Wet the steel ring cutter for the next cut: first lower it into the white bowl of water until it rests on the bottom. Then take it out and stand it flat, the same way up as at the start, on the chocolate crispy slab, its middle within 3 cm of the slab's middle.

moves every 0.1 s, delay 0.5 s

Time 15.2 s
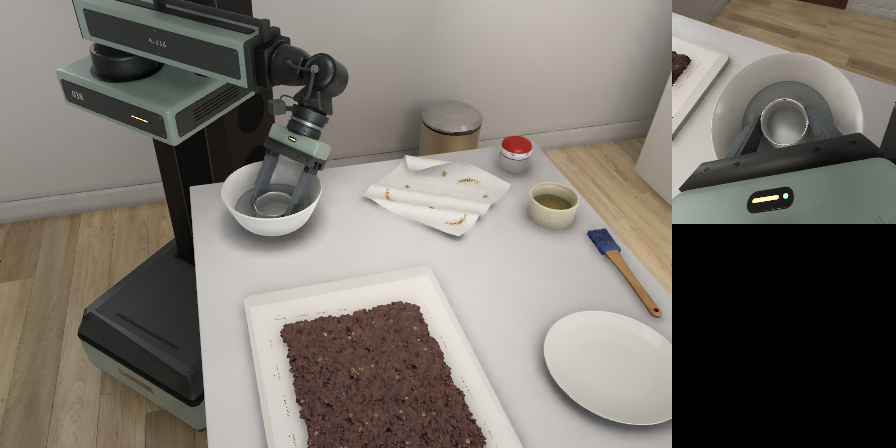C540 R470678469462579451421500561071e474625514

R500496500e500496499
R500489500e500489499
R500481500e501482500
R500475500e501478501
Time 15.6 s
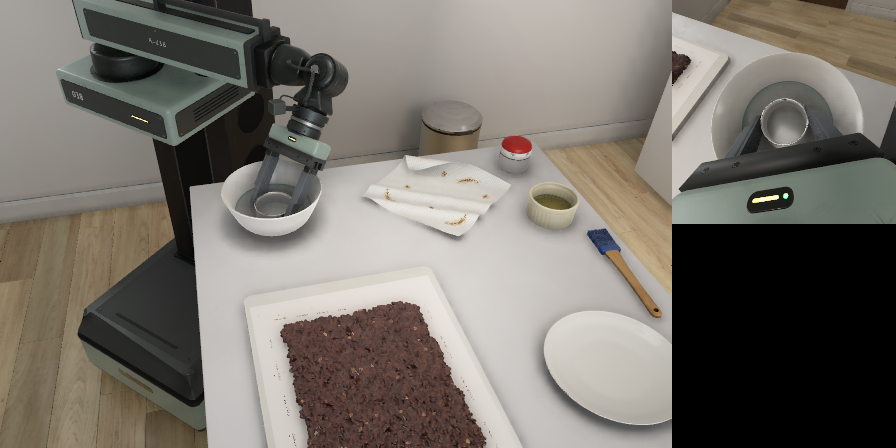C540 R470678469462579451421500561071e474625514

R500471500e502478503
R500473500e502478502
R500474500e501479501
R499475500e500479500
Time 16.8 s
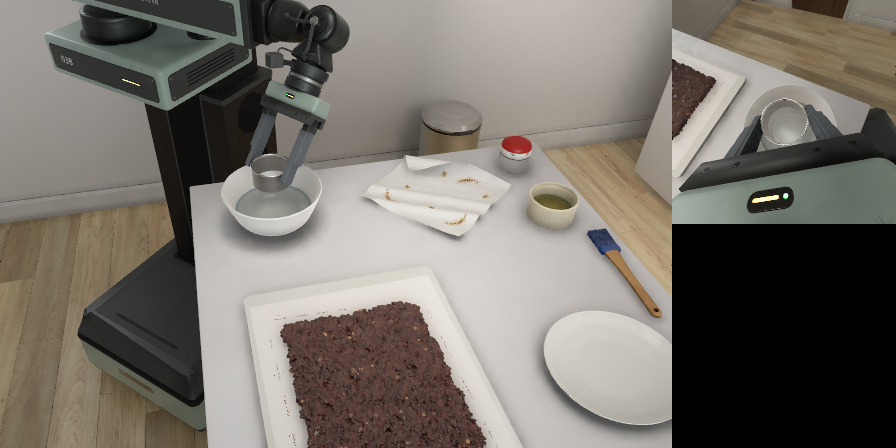C540 R470655469462579451421500561071e474602514

R513500478500494500500
R519500467500490500500
R524500460500487500500
R526499457500486499500
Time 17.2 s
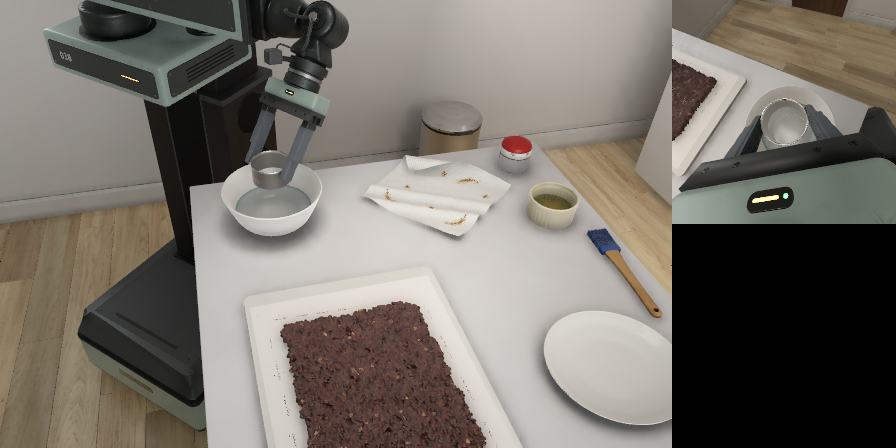C540 R470655469462579452421500561071e474602514

R526499456499486499500
R525499456499485499500
R526500455499485499500
R525499455500485499500
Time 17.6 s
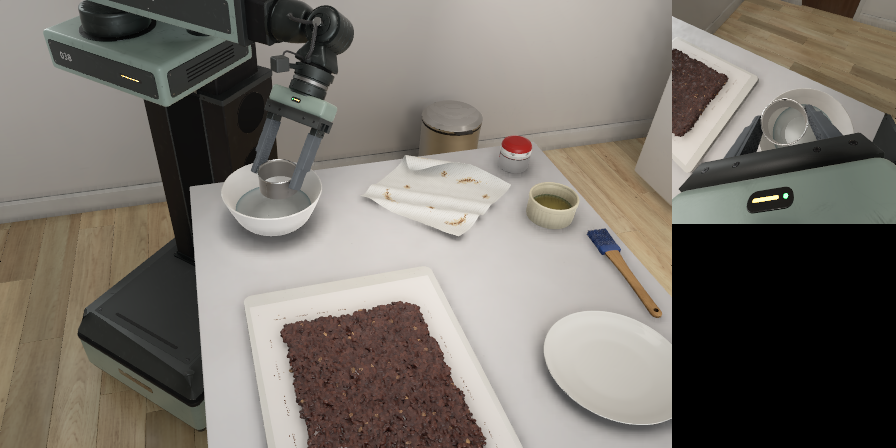C540 R477656457468579448414499552071e478602504

R524499455500485500500
R524499455499484500500
R523500455499484499500
R523500455500484499500
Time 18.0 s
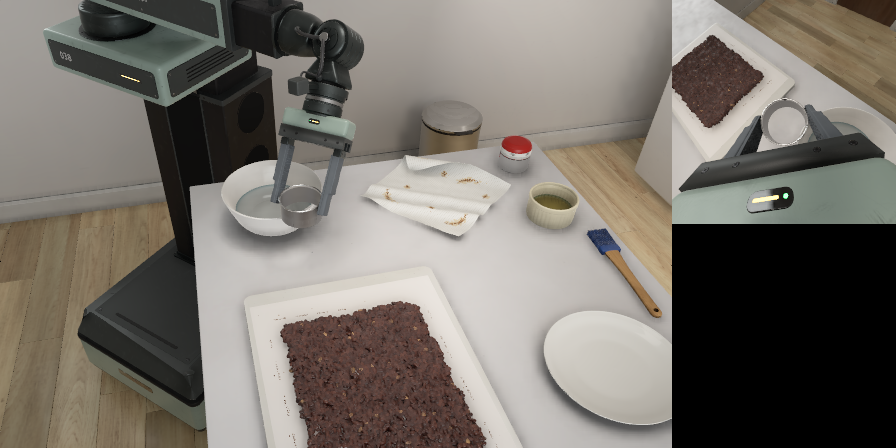C540 R488656438480579443405499532071e482602490

R522499455500484499500
R520499454499483499500
R519499455500483499500
R518499455500482499500
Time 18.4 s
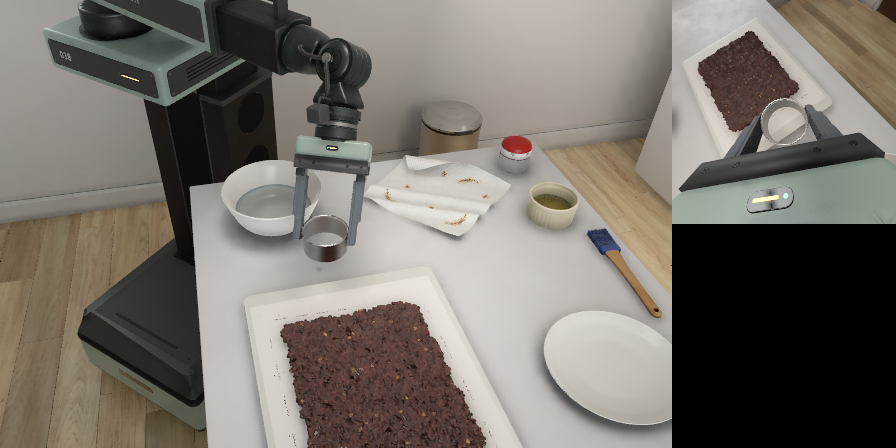C540 R499656418493579440401499510071e484602473

R515499457499483499500
R512498461499484499500
R509499466500486499500
R506499474500489500500
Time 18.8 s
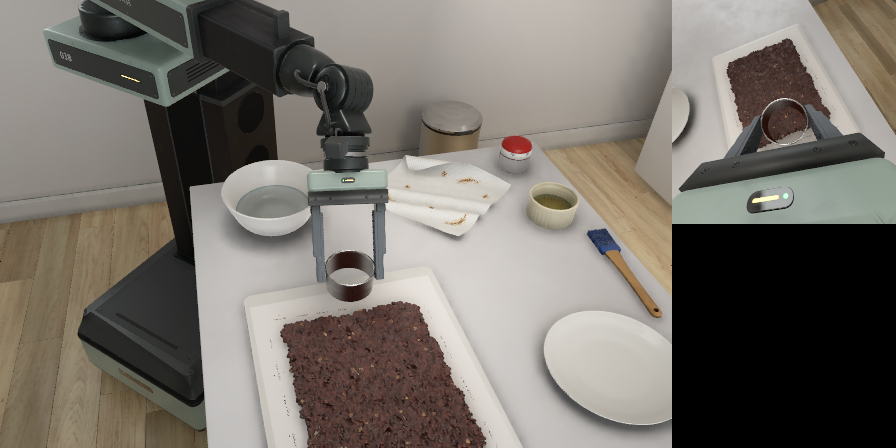C540 R507656400506580440401499489071e485602459

R504499482500492500500
R502499492500496500500
hold
hold
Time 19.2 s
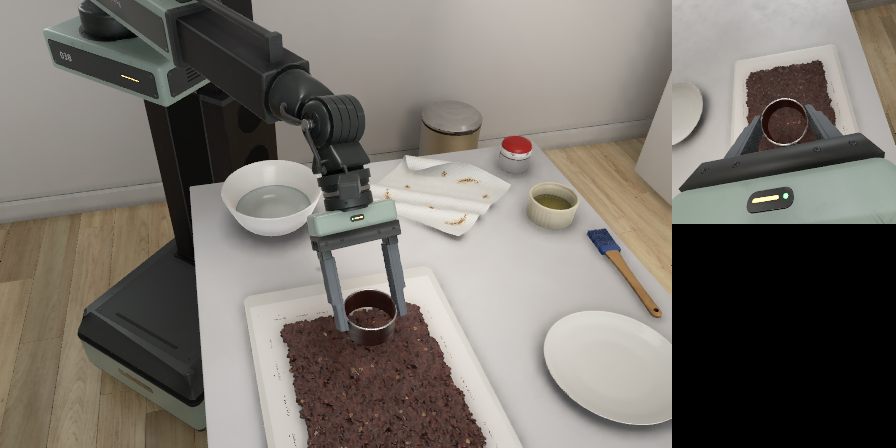C540 R513656381522579443407500464071e483602439

R500499500
hold
hold
R500502500
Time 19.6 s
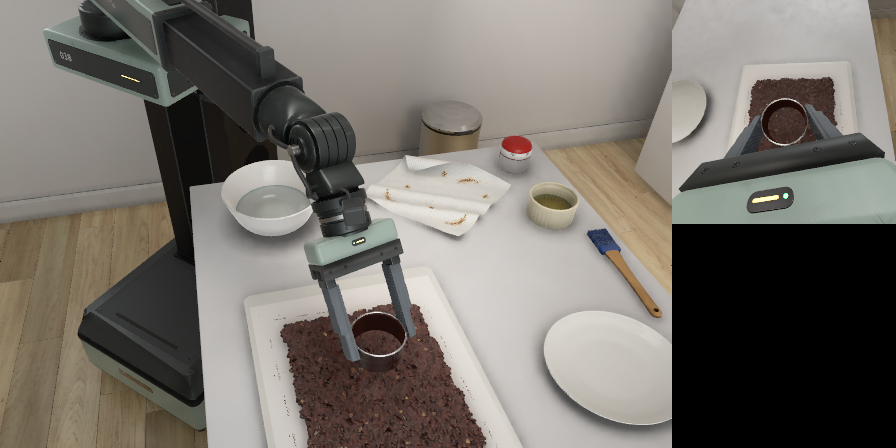C540 R515656372528579446412500453071e481602429

R500508500e499508500
R500516500e499516500
R500523500e500521498
R500527500e501522497
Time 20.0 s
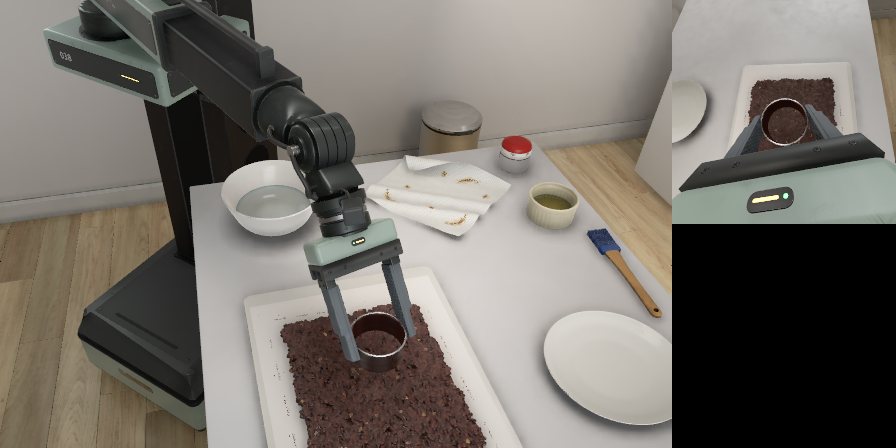C540 R515656372528579446412500453071e481602429

R500527500e501521497
R500525500e500522499
R500521500e498521501
R500515500e497518504
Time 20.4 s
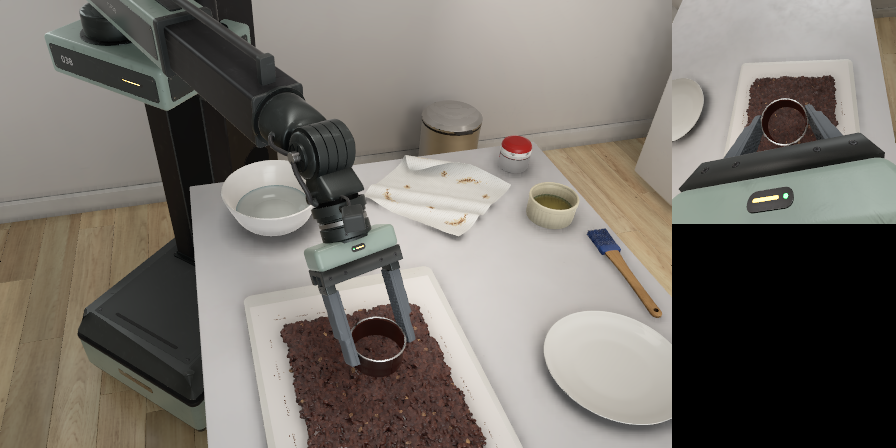C540 R515661372528580447412500453071e481608429

hold
hold
hold
hold
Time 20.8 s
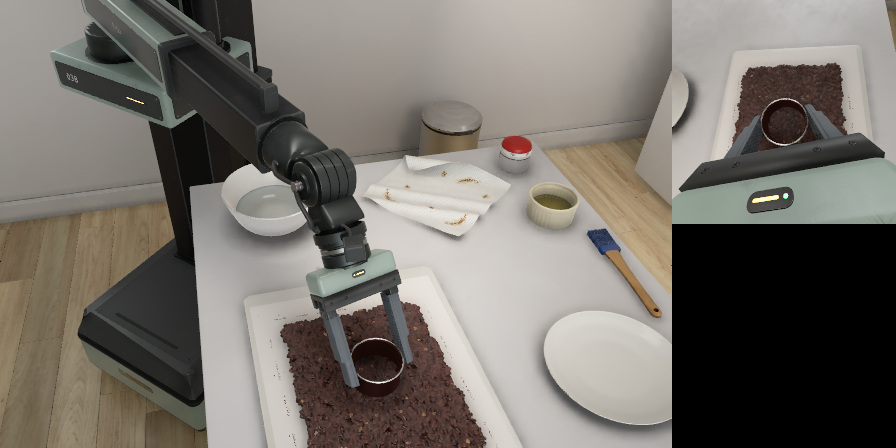C540 R515671372528580447412500453071e481618428

R500501500500500500539
hold
hold
hold
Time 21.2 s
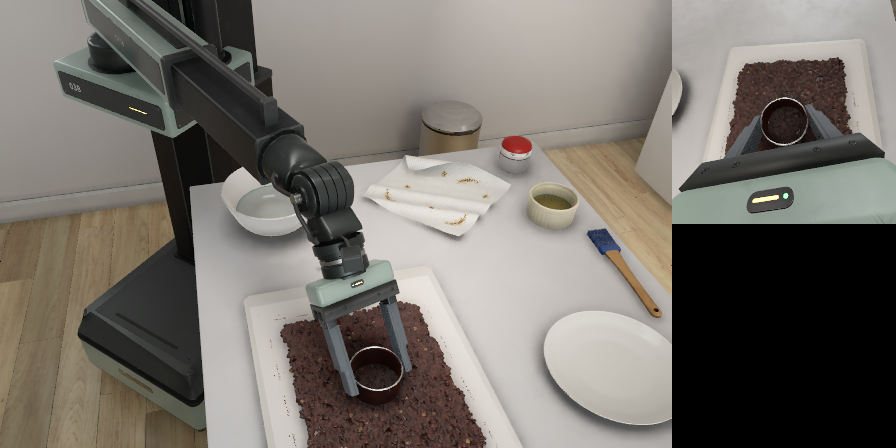C540 R515674372528579446412500453071e481620429

hold
hold
hold
hold
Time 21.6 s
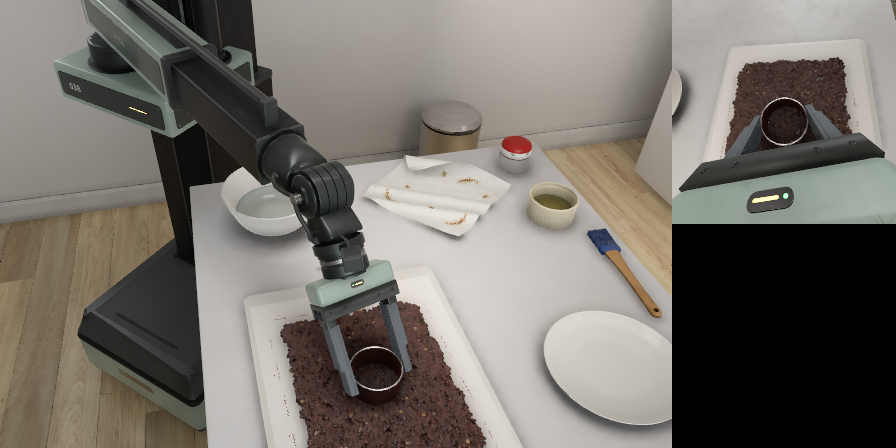C540 R515674372528579446412500453072e481620429

R499499500
R500495500e499496501
R500488500e500488500
R500481500e499482500
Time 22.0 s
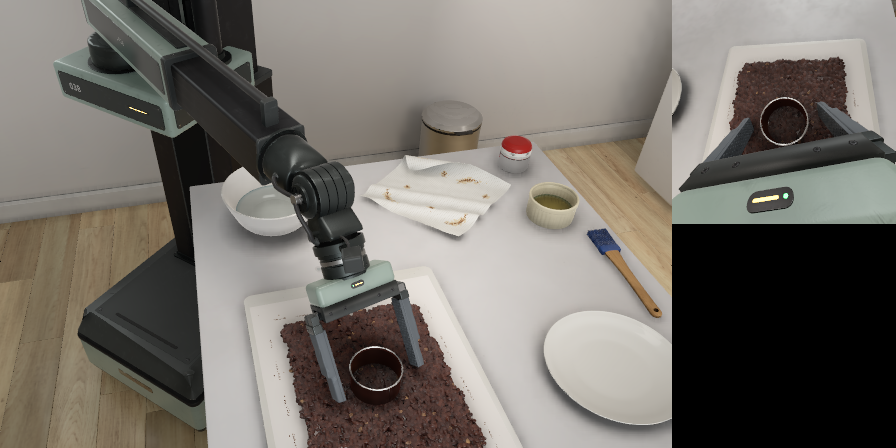C540 R515674372528580446412500453110e481620429

R500475500e498479502
R500472500e497478504
R500473501e498478503
R500474500e499478501
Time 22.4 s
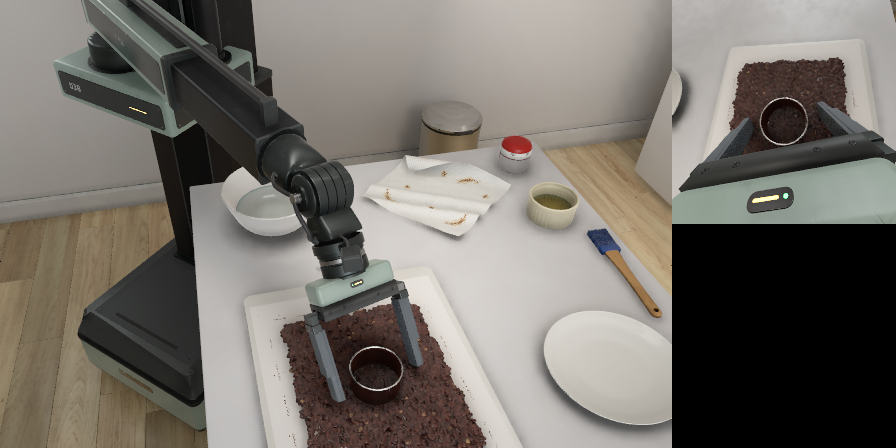C540 R515672372528579446412500453110e481618429

R500474500e499479501
R500475500e499479501
R500475500e499479500
R500477500e500479499
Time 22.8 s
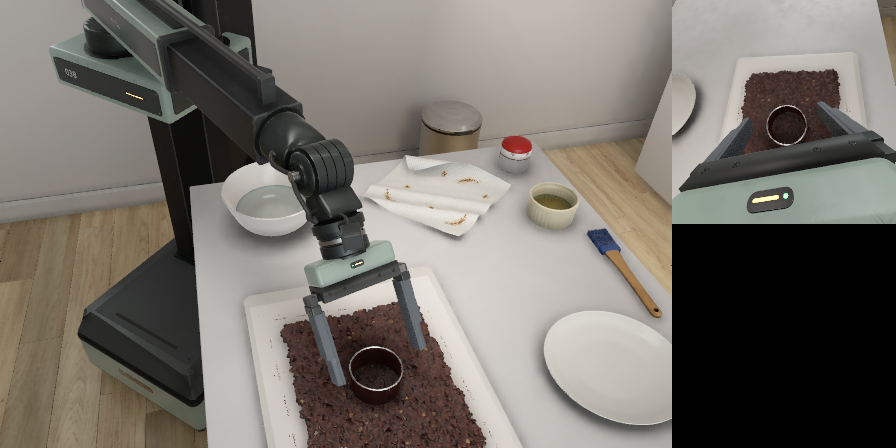C540 R515662372529578445412500453110e481608430

R500483500e502480496
R500490500e501488497
hold
hold
